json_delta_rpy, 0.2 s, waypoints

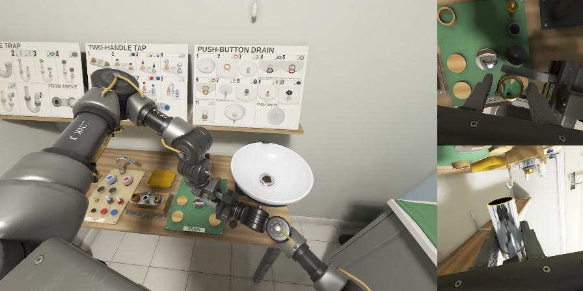R 458 213 900, 11 99 0, -99 11 0, 32. L 456 206 923, 27 -2 -96, -8 -100 0, 52. Base. Head 21 40. Camera 130 31 1467, 72 28 -64, 36 -93 0

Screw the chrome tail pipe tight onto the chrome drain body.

{"right": {"position": {"x": -0.2, "y": -0.2, "z": 0.6}, "grip": 0.20}, "left": {"position": {"x": 0.2, "y": 0.1, "z": 7.8}}, "head": {"pan": -0.1, "tilt": 0.0}}
